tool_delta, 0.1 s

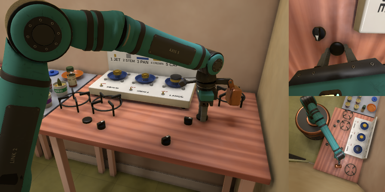R 218 505 757, 0 100 0, 7 0 100, 45. Camera 522, -1 48 88, 100 2 0

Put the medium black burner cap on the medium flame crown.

R503502471500501500490
